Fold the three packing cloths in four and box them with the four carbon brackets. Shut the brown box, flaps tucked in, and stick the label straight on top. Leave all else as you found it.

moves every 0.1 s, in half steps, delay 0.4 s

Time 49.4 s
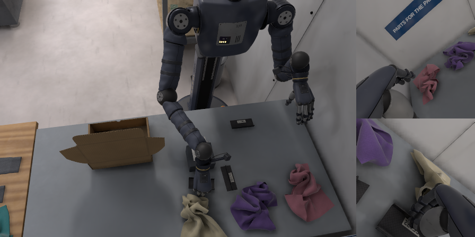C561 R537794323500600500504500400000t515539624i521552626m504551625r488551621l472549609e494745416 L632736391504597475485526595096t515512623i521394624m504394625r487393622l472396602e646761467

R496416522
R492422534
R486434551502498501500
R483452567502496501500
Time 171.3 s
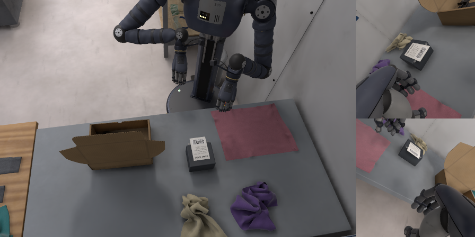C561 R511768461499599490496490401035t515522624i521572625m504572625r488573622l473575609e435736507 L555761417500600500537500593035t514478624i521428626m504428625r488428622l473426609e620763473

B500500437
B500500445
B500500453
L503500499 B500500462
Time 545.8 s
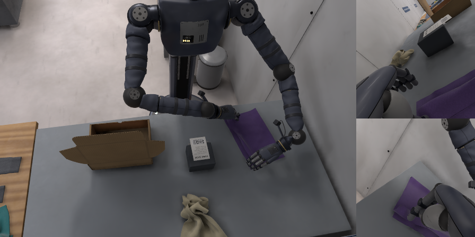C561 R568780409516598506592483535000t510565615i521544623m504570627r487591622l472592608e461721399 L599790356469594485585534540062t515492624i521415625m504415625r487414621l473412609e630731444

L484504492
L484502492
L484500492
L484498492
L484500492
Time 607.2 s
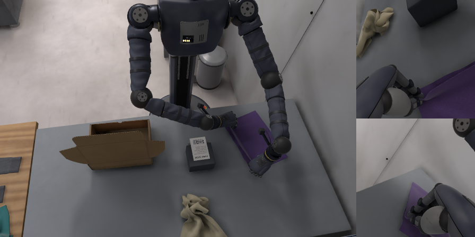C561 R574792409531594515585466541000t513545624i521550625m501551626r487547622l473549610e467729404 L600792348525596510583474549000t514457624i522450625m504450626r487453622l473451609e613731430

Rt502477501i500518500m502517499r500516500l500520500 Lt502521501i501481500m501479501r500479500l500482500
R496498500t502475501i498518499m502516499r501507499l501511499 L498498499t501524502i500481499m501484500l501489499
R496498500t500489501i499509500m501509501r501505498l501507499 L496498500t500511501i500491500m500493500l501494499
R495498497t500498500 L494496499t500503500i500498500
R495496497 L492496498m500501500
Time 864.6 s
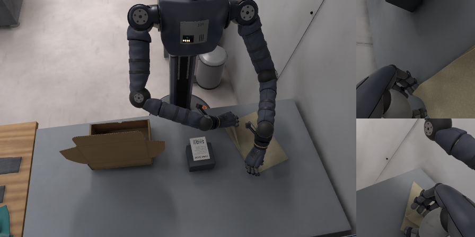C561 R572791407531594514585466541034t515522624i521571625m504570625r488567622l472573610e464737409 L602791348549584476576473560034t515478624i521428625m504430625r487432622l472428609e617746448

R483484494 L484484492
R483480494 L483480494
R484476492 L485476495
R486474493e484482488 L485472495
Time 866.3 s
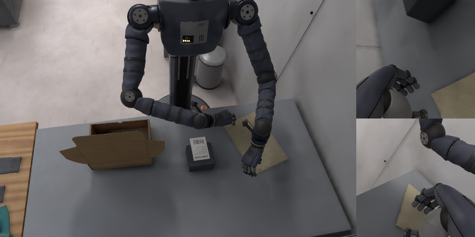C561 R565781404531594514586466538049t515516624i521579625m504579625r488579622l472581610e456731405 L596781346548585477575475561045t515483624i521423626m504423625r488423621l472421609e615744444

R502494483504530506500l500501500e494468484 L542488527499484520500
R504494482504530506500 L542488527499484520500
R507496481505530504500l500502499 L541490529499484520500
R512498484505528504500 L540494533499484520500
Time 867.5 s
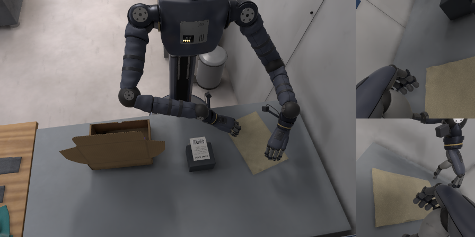C561 R569780393525597505595476479062t515508624i521585625m504585625r488586622l473587610e456726403 L617777364516598486555503584050t515486624i521421626m504421625r488420621l472418609e629747466

R527506482501530507500 L518506536499478520500
R527506482501530507500 L518506536500478518500
R526506484501528507500 L516508535500478518500
R524506483501528507500 L513508533501478521500
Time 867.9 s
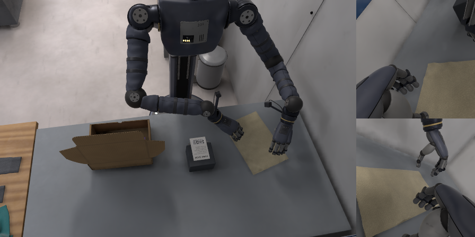C561 R573780390521598502590481461062t515508624i521585625m504585625r488586622l473585610e462733406 L620777370506599487542510590050t515486624i521421626m504421625r488420621l472418609e630749476

R521508484501530507500e547504509 L513506529501478521500
R520508486501530507500e545500509 L512506526500478518500
R520508486501528507500e547490503 L510508525500480518500
R528518483503526508500e557480501 L508512533501484516500
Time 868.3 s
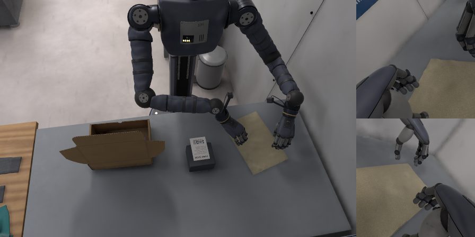C561 R579782385515599499579487439062t515508624i521585625m504585625r488586622l473585610e472736409 L624779379493599486522515596050t515486624i521421626m504421625r488420621l472418609e629751485

R535528479505526507500e566474501 L508516539503486512500
R531534482505524507500e564476505 L503522535505490509500
R524534487505520507500e556486514 L498520526503492508500
R517526493505516504500e543494517 L495516515504494506500
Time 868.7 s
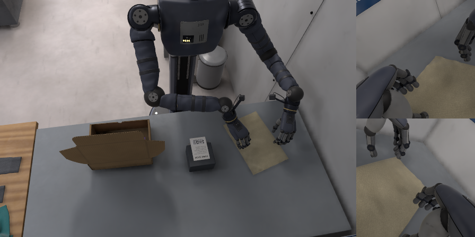C561 R583784382510599498564492424062t515508624i521585625m504585625r488586622l473585610e482736410 L626780384481597484504517598050t515486624i521421626m504421625r488420621l472418609e627753493

R510520498504512502500 L496510509503496504500
R503510499 L496506505501498503500
hold
hold
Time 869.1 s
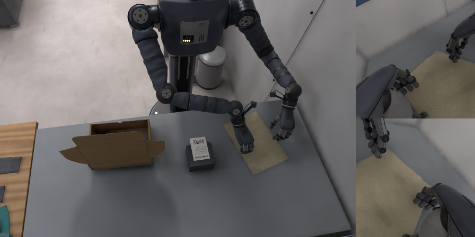C561 R590790378504600501550498414062t515508624i521585625m504585625r488586622l473585610e495732411 L627784391474595484495515599050t515486624i521421626m504421625r488420621l472418609e624754500

hold
hold
R501502498
R501506498
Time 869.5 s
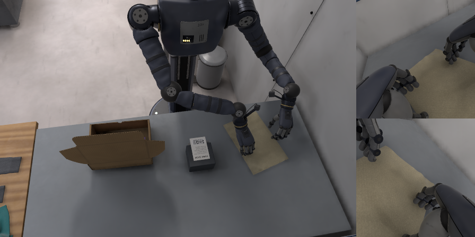C561 R591793378503600502546500411062t515508624i521585625m504585625r488586622l473585610e499732413 L626786393472595485492514599050t515486624i521421626m504421625r488420621l472418609e623755501

R500508500
R499506502
L500498500
R500502500
hold
L500500500
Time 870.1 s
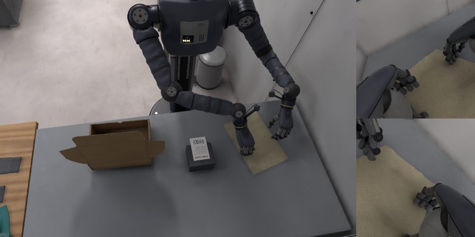C561 R591794378503600502546500411062t515508624i521585625m504585625r488586622l473585610e499732414 L626786393473595485492514599050t515486624i521421626m504421625r488420621l472418609e623755501

hold
hold
R500502500
R500506500m500501500
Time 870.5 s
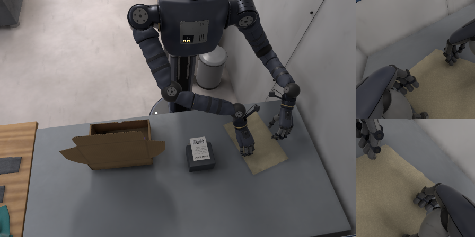C561 R591794378503600502546500411062t515508624i521585625m504585625r488586622l473585610e499732414 L626786393473595485492514599050t515486624i521421626m504421625r488420621l472418609e623755501

hold
R499506502
R499508502m500501501
Rm500501501
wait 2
Rt500505500i500494500m500496501r500495500l500500499
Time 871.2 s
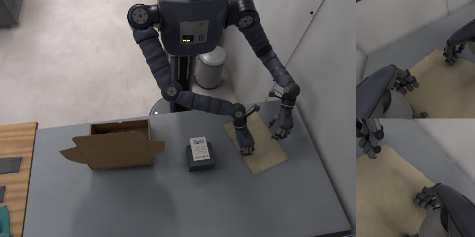C561 R591795378504600501546500411062t515508624i521585625m504585624r488586622l473585610e499732414 L626786393473595485492514599050t515486624i521421626m504421625r488420621l472418609e623755501

Rl500500499
Rt500505500m500495501r500495500l499501499
Rt500505500i500495500m500495500r500495500l499503498
Rm500495500r500495500l499504498
Rt500504500i500495500m500495500r500495500l499504498
Rt500504500i500496501m500496501r500495500l499508498
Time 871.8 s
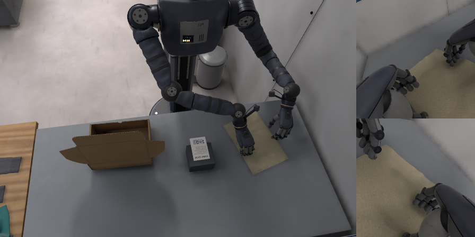C561 R591795378504600501546499411055t515511624i521580625m504583625r488582622l474582611e499732414 L626786393473595485492514599050t515486624i521421626m504421625r488420621l472418609e623755501

Rt500504500i500496501m500496501r500495500
Rt500505500i500495500m500496501r500495500
Rt500505500i500493500m500496501r500495500
Ri500493499m500495500r500495500
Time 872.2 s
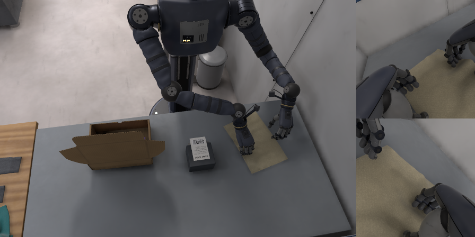C561 R591795378504600501546499411047t515515624i521575625m504578625r488576622l473583611e499732414 L626786393473595485492514599050t515486624i521421626m504421625r488420621l472418609e623755501

Rt500504500i500494500m500495500r500495500
Rt500504500i500494500m500496500r500495500
Rt500505500i500495500m500496501r500495500
Rt500505500i500494500m500496501r500495500
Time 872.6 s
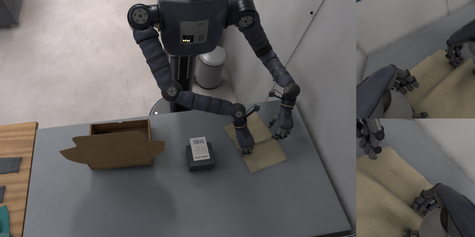C561 R591795378504600501546499411037t515519624i521569626m504574625r488570622l472590609e499732414 L626786393473595485492514599050t515486624i521421626m504421625r488420621l472418609e623755501

Rt500505500i500494500m500496501r500495500
Rt500505500i500494500m500496501r500495500
Rt500506499i500493499m500495500r500495500
R498506499t500506499i500493499m500495500r500495500
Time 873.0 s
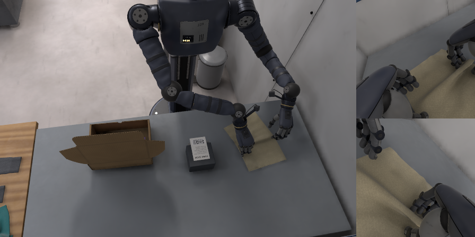C561 R591795378504600502546500411028t515522625i521563626m504568625r488564622l472590609e499732414 L626786393473595485492514599050t515486624i521421626m504421625r488420621l472418609e623755501

Rt500506499i500493499m500495500r500495500
R497506501i500494500m500496501r499495500
R497508501t500505500i500494499m500496500r499495500
R497508501t499500500i499498499m500495500r500494500
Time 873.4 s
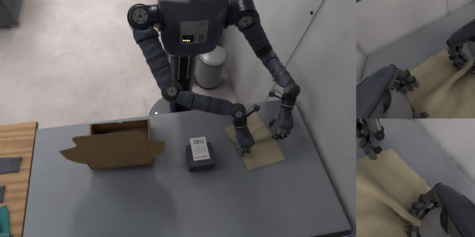C561 R591795378504600502546500411017t515527625i521556626m504562625r488558622l472590609e499732414 L626786393473595485492514599050t515486624i521421626m504421625r488420621l472418609e623755501

Rt500499500m500495500r500495500
hold
Rm500495500
Rm500495500
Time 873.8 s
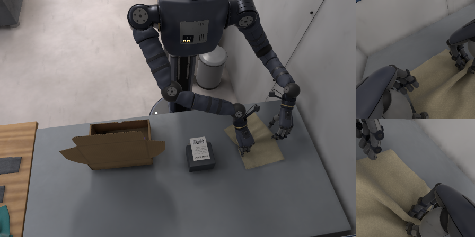C561 R591795378504600502546500411011t515528625i522552626m504556625r487551622l472590609e499732414 L626786393473595485492514599050t515486624i521421626m504421625r488420621l472418609e623755501

hold
Rt500512497i500495498m500499499
Rt501525492i499488495m501496497l501499500
Rt503536486i499483493m501493496
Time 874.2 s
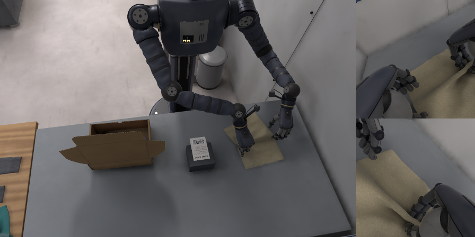C561 R591795378504600502546500411010t515527625i521552625m504552625r487547622l472590609e500732414 L626786393473595485492514599050t515486624i521421626m504421625r488420621l472418609e623755501

Ri499485493m501493496l500499500
Rl500498501
R498508499t502529487i500483492m500491496
Rt502529486i499482492
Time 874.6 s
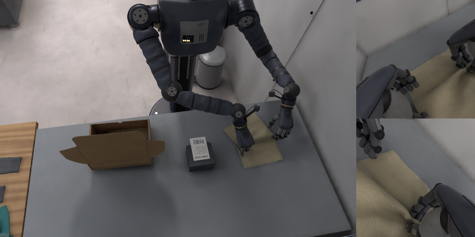C561 R591795378503600502546500411003t517532624i520549624m504550624r487547622l472590609e500732414 L626786393473595485492514599050t515486624i521421626m504421625r488420621l472418609e623755501

Rl500501500
R498510499t502530486i498481491m502491496
Rt502531486m502490496
hold
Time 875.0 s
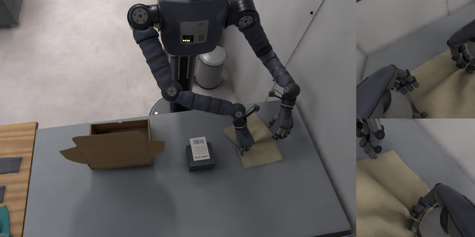C561 R591795378504600502546500411000t517535623i520550625m504550624r487547622l472588610e499732414 L626786393473595485492514599050t515486624i521421626m504421625r488420621l472418609e623755501

R500508500
Ri498481491
hold
R497508501
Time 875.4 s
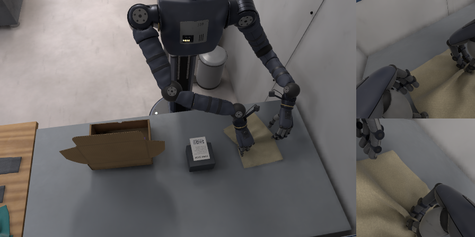C561 R591795378504600502546500411000t517535624i521549625m505549625r487547622l472588610e500732414 L626786393473595485492514599050t515486624i521421626m504421625r488420621l472418609e623755501

Rt502532485m500490495
Ri498480490
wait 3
R497510501
hold
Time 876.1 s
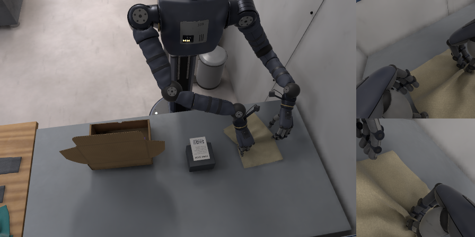C561 R591795378504600502546500411000t517535624i521549625m505549625r487547622l472588610e500732414 L626786393473595485492514599050t515486624i521421626m504421625r488420621l472418609e623755501

hold
hold
hold
R497508501
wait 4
R497508501501500498500
R496508500500500496500 L498502499501498498500
R496506500498500490500 L496502498502496496500
R496504500498498486500 L495502497504496497500
R496502500498498481500 L493502496504496497500
R496502500499498479500 L492504498504496495500
R496500500499498479500 L490506497504494495500
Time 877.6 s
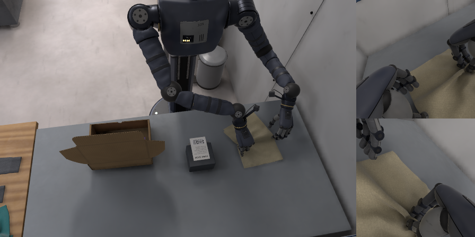C561 R591795378504600502546499411000t517535624i521549625m504549625r487547622l472588610e499733414 L626786393473595485492514599050t515486624i521421626m504421625r488420621l472418609e623755501

R496500500497498479500 L490506497505492494500
R497502501496498480500 L490506497507490490500
R497502501497498483500 L490506497510488489500
R498502499499498484500 L488506497512486490500
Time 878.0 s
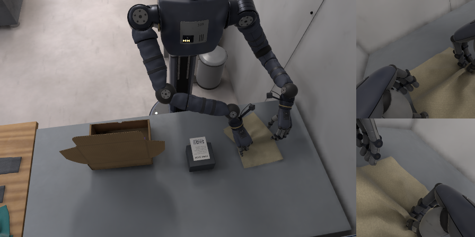C561 R591794378517599500547492412000t517535624i521549625m504549625r487547622l472588610e492736413 L625786393476596486489511599050t515486624i521421626m504421625r488420621l472418609e622756500

R498504499499498484500 L488508497512486490500
R497504501498498486500 L488510497511486487500
R497504501497498488500 L490514497511486487500
L493518496507486490500
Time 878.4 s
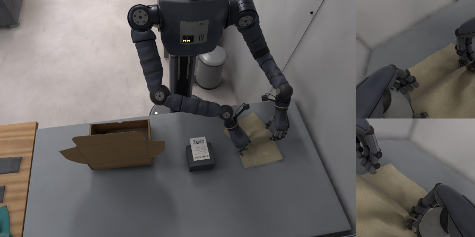C561 R591794378529596498547484413000t517535624i520550625m504549625r487547622l472588610e486740414 L623788392482598489484508598050t515486624i521421626m504421625r488420621l472418609e619757499

L495520497504488493500
R500504500501500498500 L496520498503492495500
L498514499503496495500
hold
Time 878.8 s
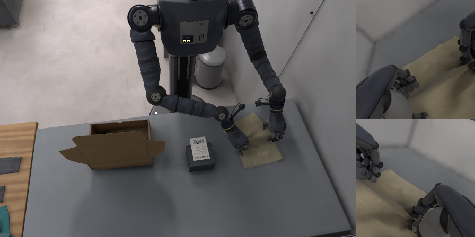C561 R591793378539592497546477414000t517535624i520550625m504549625r488546621l472588610e482743416 L621790392492600497473501596050t515486624i521421626m504421625r488420621l472418609e615760495

L500502500
hold
hold
hold
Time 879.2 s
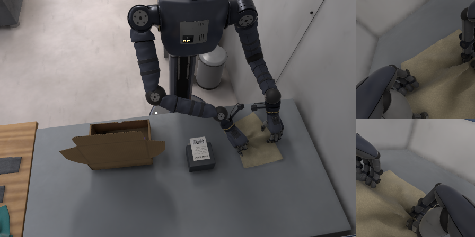C561 R591793378541591496546476414000t517535624i520550625m504549625r488546621l472588610e481743416 L620793391496600498467500594050t515486624i521421626m504421625r488420621l472418609e612762494

hold
L500502500
L500504500
L500506500
L500506500
L500506500
hold
L500504500
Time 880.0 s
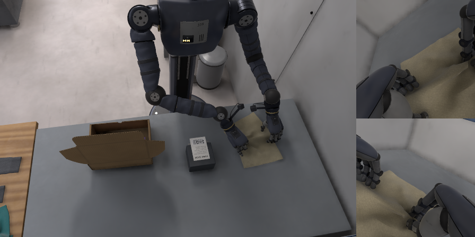C561 R591793378541591496546476414000t517535624i520550625m504549625r488546621l472588610e481743416 L620794392497600499466500594050t515486624i521421626m504421625r488420621l472418609e612762494

hold
hold
L500504500502498501500t500494500i500505500m500505500r500505500l500505500
L501506498
Li500505500r500505500l500505500
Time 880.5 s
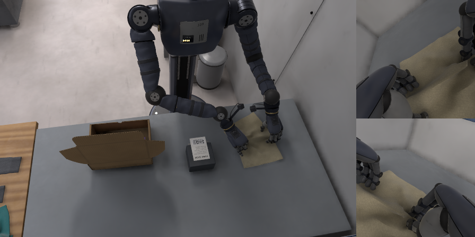C561 R591793378541591496546476414000t517535624i520550625m504549625r488546621l472588610e481743416 L620795392497600498466501594050t515486624i521421626m504421625r488420621l472418609e611762494

L500506500t500496500i500506500m500505500r500505500l500505500
Lt500496500i500506500r500505500l500505500
Lt500496500i500506500m500504500r500505500l500505500
Lt500495500i500506500m500504501r500505500l500505500
Lt500495500i500506500m500504501r500505500l500505500
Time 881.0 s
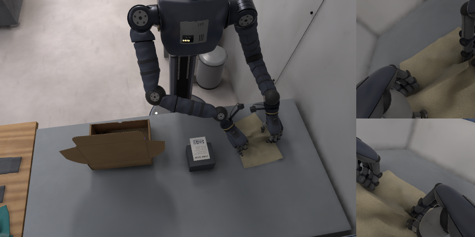C561 R591793378541591496546476414000t517535624i520550625m504549625r488546621l472588610e481743416 L620795391497600499466500594041t515481624i521425626m504425625r488425621l472423609e611762494

Lt500495500i500506500m500505500r500505500l500505500
Lt500495500i500507500m500505500r500505500l500505500
Lt500494500i500507500m500505500r500505500l500505500
Lt500494499i500507499m500505500r500505500l500505500
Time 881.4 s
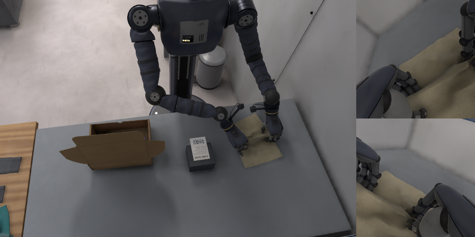C561 R591793378541591496546476414000t517535624i520550625m504549625r488546621l472588610e481743416 L620795391497600499466500594033t515478625i521431626m504430625r488431621l472429609e611762494

Lt500494500i500508499m500505500r500505500l500505500
Lt500494500i500507500m500505500r500505500l500505500
Lt500495500i500506500m500505500r500505500l500505500
Lt500493499i500507499m500505500r500505500l500505500
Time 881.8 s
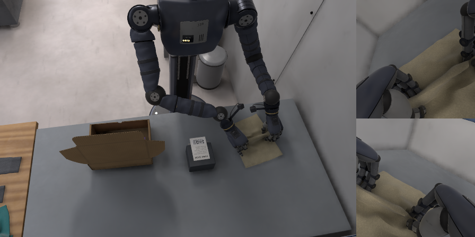C561 R591793378541591496546476414000t517535624i520550625m504549625r488546621l472588610e481743416 L620795391497600498466500594021t515473625i521438626m504436625r488438622l472436609e611762494

L500506500t500493499i500507498m500505500r500505500l501505500
Li500506498m500505500r500505500l501505500
Lt500493500m500505500r500505500l500505500
Lt500495499i499501500m500501500r500505500l500504500
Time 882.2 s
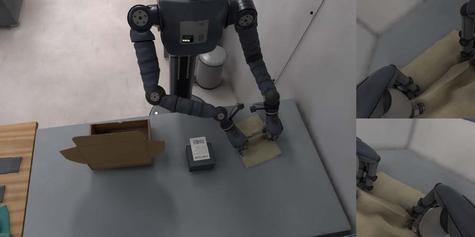C561 R591793378541591496546476414000t517535624i520550625m504549625r488546621l472588610e481743416 L620795391497600499466500594009t515468625i521446626m504443625r488444622l472442609e611762494

Lt502481494i498509497m500505498
Lt503468486i497517493m501509495
Lt504463481i498521490m501511494
Lt504463482m501509495
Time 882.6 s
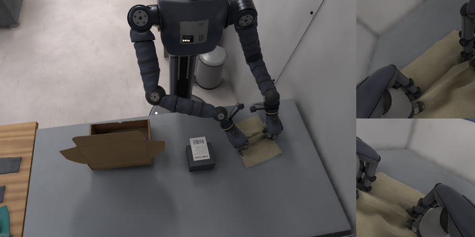C561 R591793378541591496546476414000t517535624i520550625m504549625r488546621l472588610e481743416 L620795391497600499466500594003t515466625i522450625m504446626r488449622l472448609e611762494

Lm500509495
hold
hold
L502508501500500500500
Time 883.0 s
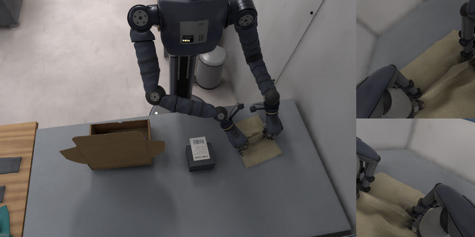C561 R591793378541591496546476414000t517535624i520550625m504549625r488546621l472588610e481743416 L620795391497600499466500594000t515464625i522450626m505449625r488453622l472451609e611762494

hold
L502506501
hold
hold
hold
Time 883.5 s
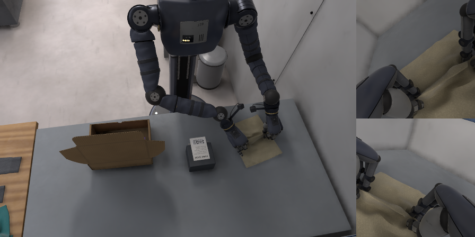C561 R591793378541591496546476414000t517535624i520550625m504549625r488546621l472588610e481743416 L620795391497600498466500594000t515463625i521449626m504449625r488453622l472451609e611762494

L502508501
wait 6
L503506499
hold
hold
L502508501
hold
hold
R501500498 L502500501
R501492498e498490490 L502490501501502503500
R501478498 L503474499497502505500m501509496
R501466498502498501500 L501460498496502507500
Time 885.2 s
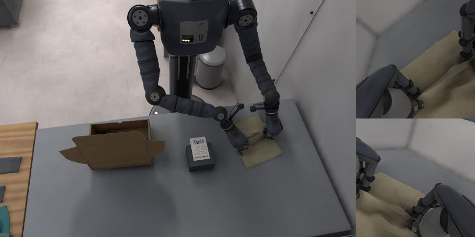C561 R591793378541591496546476414000t517535624i520550625m504549625r488546621l472588610e481743416 L620795391497600498466501594000t515463625i521449626m504449625r488453622l472451609e611762494

R496456498501500503500 L498452499496504509500
R495450497 L496446498495504511500
R492448498497502501500 L495444496495504511500
R489446495497502501500 L493444492496504509500
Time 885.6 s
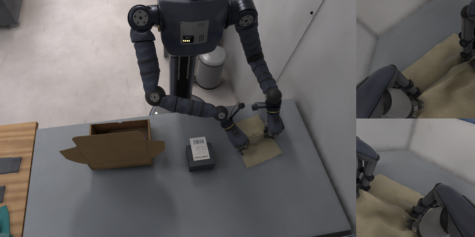C561 R591791378541591497546477414000t517535624i520550625m504549625r487547622l472588610e481742415 L620792391495600498467500594000t515463625i521449626m504449625r488453622l472451609e612761494

R485446495497504501500e487478480 L487446489496506507500
R483446494497506501500 L486448489496508507500
R482448496496506503500 L484448488497508505500
R480448495498506504500 L483448489498508504500
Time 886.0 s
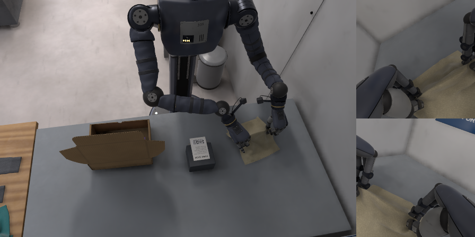C561 R590781377540592496546477414000t517535624i520550625m504549625r487547622l472588610e479739411 L620782391488599495469501595000t515463625i521449626m504450625r488453622l472451609e616760492

R478450494498506504500 L481448489498508504500
R477450493499508502500 L480448486497508505500
R476450495497508501500e487480485 L480450486498508504500
R476450495497508501500e488476483 L479450488498508504500
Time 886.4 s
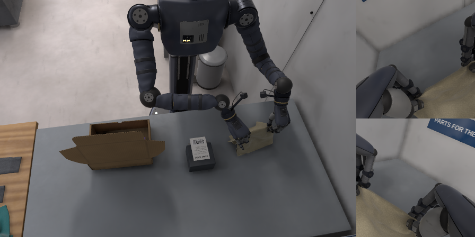C561 R586770376538592493542475413000t517535624i520550625m504549625r487547622l472588610e476735408 L617770388483598493474502596000t515463625i521449626m504450625r488453622l472451609e618758488

R476450495498508504500 L478450487498510504500
R478450496499506502500 L479450488498510504500
R479454498499506502500 L481454489498508504500
R481462497497506501500 L482462491496506503500
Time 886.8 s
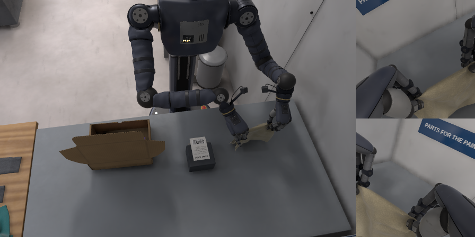C561 R581759375537592489538475411000t517535624i520550625m504549625r487547622l472588610e473731405 L612759386480598493479503598000t515463625i521448626m504450625r488453622l472451609e621756480

R486472497497506501500 L486472493496506503500
R489480499 L491480496
R496488500 L496488498
hold
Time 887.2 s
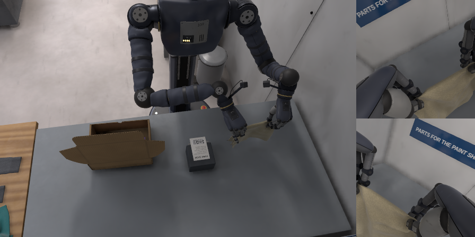C561 R576748374535593486533474409000t517535624i520549625m504549625r487547622l472588610e471727402 L607748383477597493486504599000t515463625i521448626m504450625r488453622l472451609e623753473

R500500500 L500500500
hold
hold
hold
